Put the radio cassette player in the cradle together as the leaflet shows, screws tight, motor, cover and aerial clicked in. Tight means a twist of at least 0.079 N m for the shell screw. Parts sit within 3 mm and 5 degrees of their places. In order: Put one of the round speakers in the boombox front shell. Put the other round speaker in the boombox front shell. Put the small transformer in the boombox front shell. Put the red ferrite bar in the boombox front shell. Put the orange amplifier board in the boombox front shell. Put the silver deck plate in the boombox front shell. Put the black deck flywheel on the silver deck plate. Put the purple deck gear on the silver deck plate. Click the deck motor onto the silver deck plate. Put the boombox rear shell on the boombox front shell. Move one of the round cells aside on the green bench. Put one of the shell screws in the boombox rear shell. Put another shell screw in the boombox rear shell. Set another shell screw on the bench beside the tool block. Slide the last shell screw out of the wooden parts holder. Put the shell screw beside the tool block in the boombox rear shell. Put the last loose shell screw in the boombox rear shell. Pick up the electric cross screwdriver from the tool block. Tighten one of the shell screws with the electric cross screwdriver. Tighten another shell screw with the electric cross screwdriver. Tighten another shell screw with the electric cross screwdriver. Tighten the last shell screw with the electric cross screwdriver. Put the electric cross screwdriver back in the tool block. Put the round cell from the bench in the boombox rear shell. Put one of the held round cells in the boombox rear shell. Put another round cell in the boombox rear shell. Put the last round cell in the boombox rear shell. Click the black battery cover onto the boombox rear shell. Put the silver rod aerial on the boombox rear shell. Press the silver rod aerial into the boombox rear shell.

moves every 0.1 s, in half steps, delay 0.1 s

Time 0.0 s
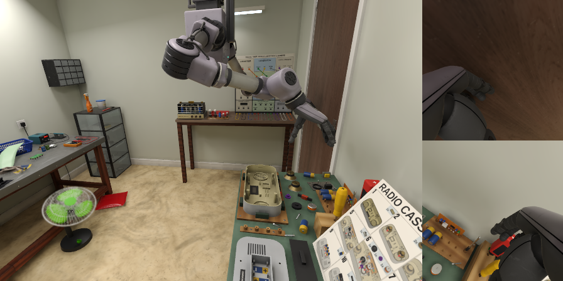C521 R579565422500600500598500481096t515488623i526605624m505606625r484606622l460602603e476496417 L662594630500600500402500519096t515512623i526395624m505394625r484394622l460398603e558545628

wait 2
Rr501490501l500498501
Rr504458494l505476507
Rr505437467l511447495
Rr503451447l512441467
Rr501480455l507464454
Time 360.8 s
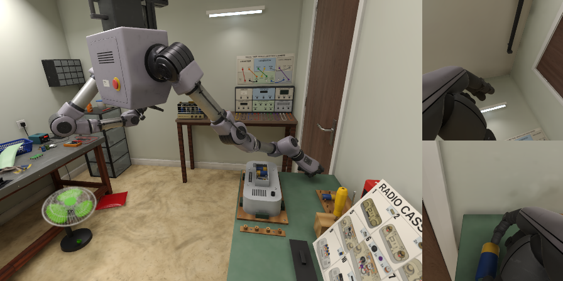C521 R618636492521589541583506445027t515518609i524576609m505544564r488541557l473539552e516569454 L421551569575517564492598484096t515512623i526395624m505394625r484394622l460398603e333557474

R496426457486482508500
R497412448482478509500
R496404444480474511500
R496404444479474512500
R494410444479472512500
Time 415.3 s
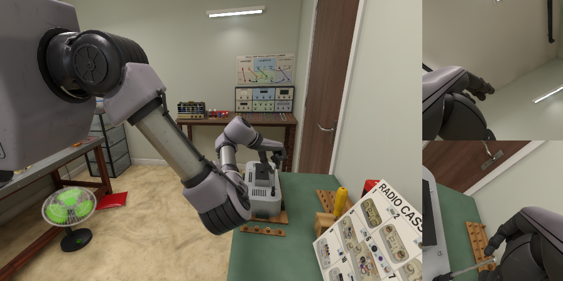C521 R554594429531594484583482552010t515529624i522564626m505543574r489540566l473538560e503571345 L346551438531517594501598482096t515512623i526395624m505394625r484394622l460398603e320557311

R500466500
R500466500
R500476500
R500488500
hold
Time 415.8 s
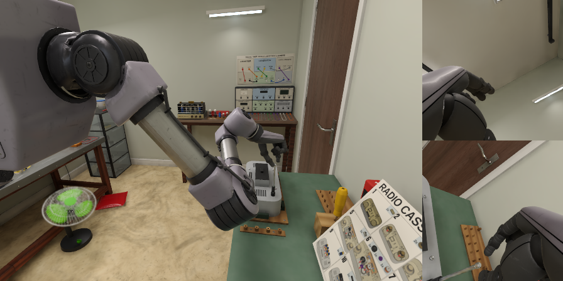C521 R554587429531594484583482553010t515529624i522564626m505543574r489540566l473538560e506568345 L346551438531517594501598482096t515512623i526395624m505394625r484394622l460398603e320557311

R500498500
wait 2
Rt504502500i500504500m500500501
Rt527514497i502525501m500499515r500499507l500499501
Rt546532485i505555491m500528545r500508533l500499514
Rt544548469i506561480m500581543r497550553l496523540
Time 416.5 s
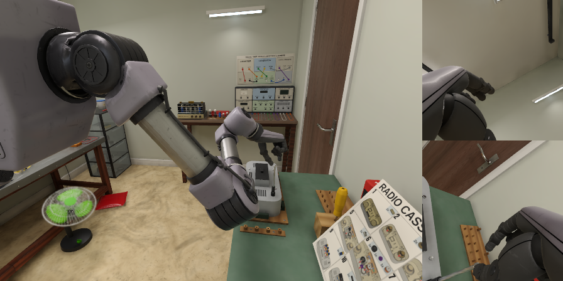C521 R554587429531594484583482552012t545543621i525593626m505546597r489539579l473536564e506568345 L346551438531517594501598482096t515512623i526395624m505394625r484394622l460398603e320557311

Rt518555458i505545476m500601512r492593530l487567535
Rt493544465i503523483m500573485r492589497l483581507
Rl488557484
Rt491509494i501505495m500510491l495522485
Rt496503498i501505494m500507493r499507493l499506494
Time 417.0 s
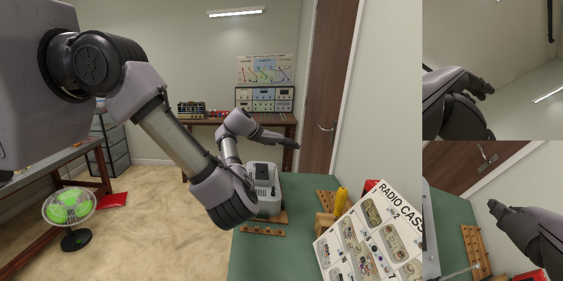C521 R554587429531594484583482552027t558602575i530640601m505647608r481639603l457618589e506568345 L346551438531517594501598482096t515512623i526395624m505394625r484394622l460398603e320557311

R501504502504500499500
R505510503508502497500l500501499
R511520507513504494500
R518534514522508493500i500501498r500501499
R521544517528510490500
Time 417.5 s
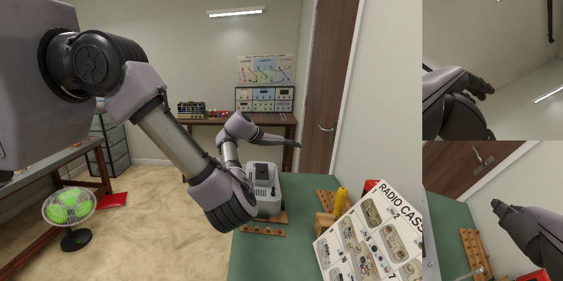C521 R556591431534594492584473548030t556604574i530644597m505653602r480644598l456622585e504569344 L346551438531517594501598482096t515512623i526395624m505394625r484394622l460398603e320557311

R525550519533510490500
R524548517534510488500i500501498
R521542514530508489500i500501498
R514540512523506490500
R510538510513504494500
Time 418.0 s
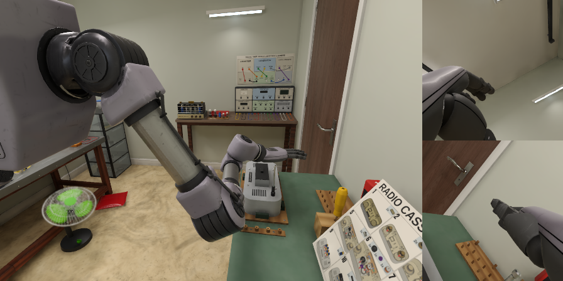C521 R562602436543589513584455531029t556604574i530641600m505653602r480645597l456622585e498573343 L346551438531517594501598482096t515512623i526395624m505394625r484394622l460398603e320557311

R505538506
R502530503
R500518500
R500508500
hold
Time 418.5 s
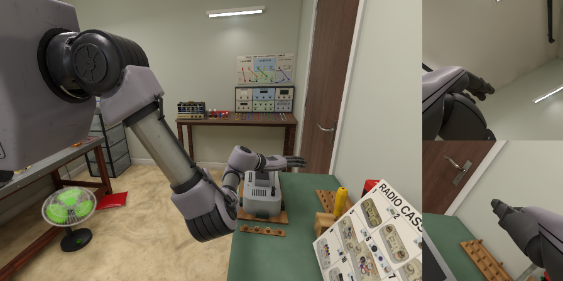C521 R563609437544589515584453529028t556604574i530641600m505653602r480645597l456622585e495575344 L346551438531517594501598482096t515512623i526395624m505394625r484394622l460398603e320557311

hold
hold
R502504499
R502510499
R500516500
R500516500
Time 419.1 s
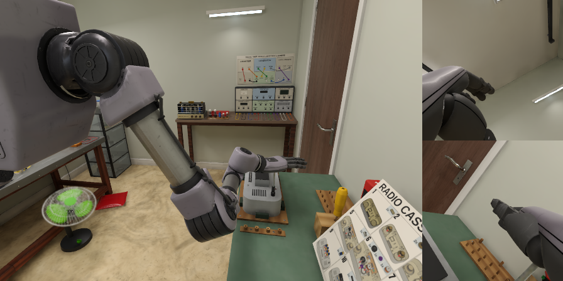C521 R563611437544588515583453529028t556604574i530641600m505653602r480645597l456622585e495575345 L346551438531517594501598482096t515512623i526395624m505394625r484394622l460398603e320557311

R499516498
R498518497
R498522497
R496526495502500499500
R498528494
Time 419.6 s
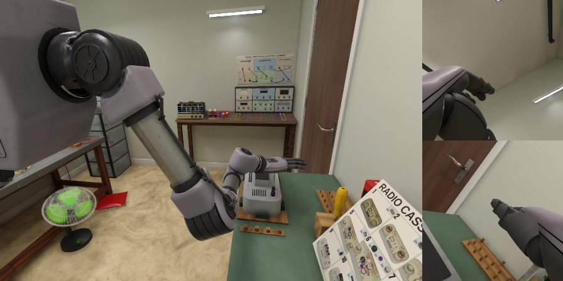C521 R563612437544589515584454530028t556604574i530641600m505653602r480645597l456622585e494575345 L346551438531516594501598482096t515512623i526395624m505394625r484394622l460398603e320557311

R497528492
hold
R498528491
hold
hold
R498530491505502496500
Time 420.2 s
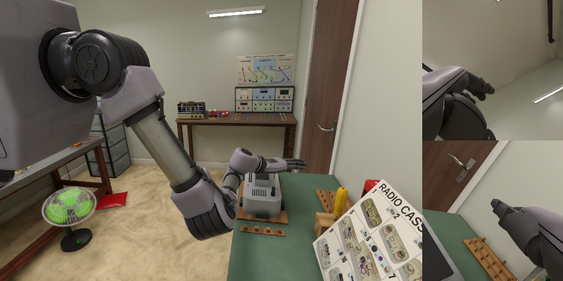C521 R563612438543589514584454530028t556604574i530641600m505653602r480645597l456622585e494575345 L346551438531516594502598482096t515512623i526395624m505394625r484394622l460398603e320557311

R498532491
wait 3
R498524491
R497512490
R498500491
R498484494
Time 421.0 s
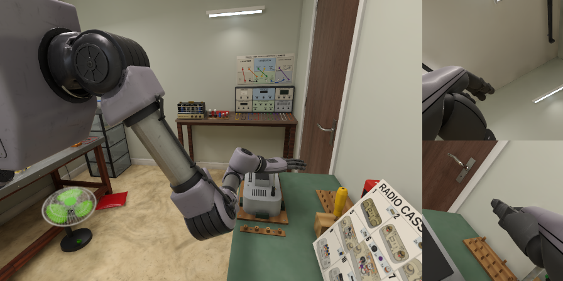C521 R563612437543589514584455530028t556604574i530641600m505653602r480645597l456622585e495575345 L346551438531516594501598482096t515512623i526395624m505394625r484394622l460398603e320557311

R498464497
R491448505
R470440524
R446442538
R434446545
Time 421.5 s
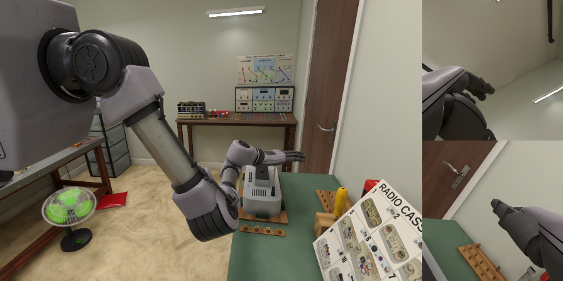C521 R559600440544588516583453529028t556604574i530641600m505653602r480645597l456622585e493576347 L346551438531517594501598482096t515512623i526395624m505394625r484394622l460398603e320557311

R436454545
R449462538
R458470531
R472480520
R482488512
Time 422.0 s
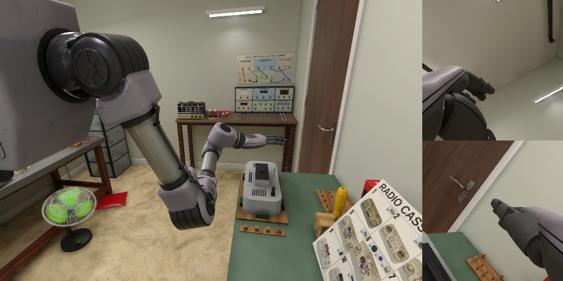C521 R545589450545588516583453529028t556604574i530641600m505653602r480645597l456622585e482580359 L346550438530516594501598482096t515512623i526395624m505394625r484394622l460398603e320557311

R491496505
hold
hold
hold
hold
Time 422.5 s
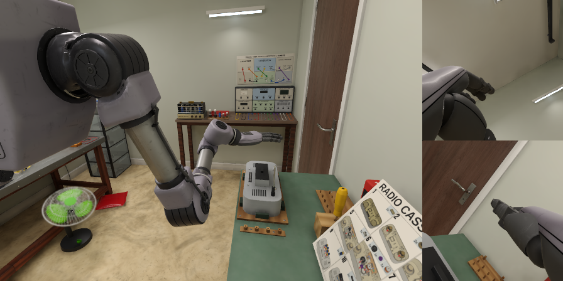C521 R543588451545588516583453529028t556604574i530641600m505653602r480645597l456622585e481581360 L346550438531517594501598482096t515512623i526395624m505394625r484394622l460398603e320557311

hold
hold
hold
hold
hold
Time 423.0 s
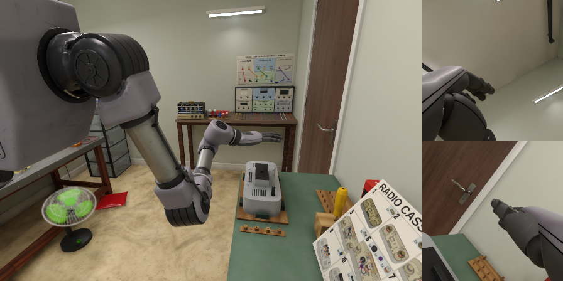C521 R543589451545588516583453529028t556604574i530641600m505653602r480645597l456622585e481581360 L346551438531517594501598482096t515512623i526395624m505394625r484394622l460398603e320557311

done
